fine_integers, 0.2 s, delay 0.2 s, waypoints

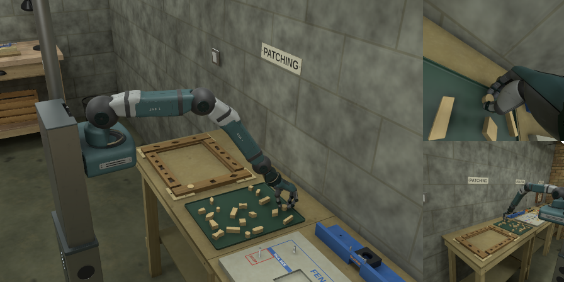R 707 -225 28, 0 0 -100, 94 -35 0, 19, tips 15 27 125, 21 61 126, 4 61 126. Base. Camera -255 -1377 1073, 42 78 -46, 88 -47 0
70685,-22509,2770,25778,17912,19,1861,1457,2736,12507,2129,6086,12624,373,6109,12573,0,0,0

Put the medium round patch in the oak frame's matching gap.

70669,-22497,4153,25773,17838,15,460,1557,3534,12307,2120,5633,12462,380,5968,12533,1,0,-4
